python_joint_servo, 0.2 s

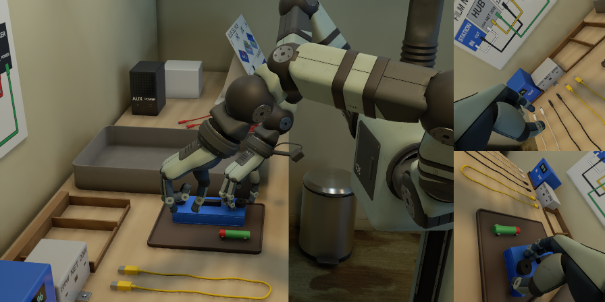R joints 148 17 49 140 36 13 -2, 383 -50 48, -1 -1 -100, 90 43 -1, 38, tips 12 14 104, 20 65 105, 5 65 105, -8 33 56. L joints 163 41 39 106 59 -19 -33, 499 269 221, 0 0 -100, -100 0 0, 11, tips 13 -23 104, 13 -56 105, 5 -37 62, -8 -34 56. Torso joints 555. Base. Camera 470 987 630, -5 -91 -40, -100 5 1
right.servo_j([2.586, 0.293, 0.848, 2.438, 0.629, 0.221, -0.043])
right.gripper.move(0.038)
right.move_thumb(0.012, 0.014, 0.104)
right.move_index(0.020, 0.065, 0.105)
right.move_middle(0.005, 0.065, 0.105)
right.move_ring(-0.008, 0.033, 0.056)
left.servo_j([2.853, 0.719, 0.679, 1.843, 1.032, -0.335, -0.568])
left.gripper.move(0.011)
left.move_thumb(0.013, -0.023, 0.104)
left.move_index(0.013, -0.056, 0.105)
left.move_middle(0.005, -0.037, 0.062)
left.move_ring(-0.008, -0.034, 0.056)
torso.move(0.555)
base.move(0.000, 0.000, 0.000)

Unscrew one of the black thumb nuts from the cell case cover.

right.servo_j([2.659, 0.044, 0.909, 2.409, 0.789, 0.122, 0.546])
right.move_thumb(0.013, 0.014, 0.104)
right.move_ring(-0.008, 0.033, 0.055)
left.servo_j([2.854, 0.719, 0.680, 1.842, 1.032, -0.336, -0.569])
left.move_index(0.012, -0.057, 0.106)
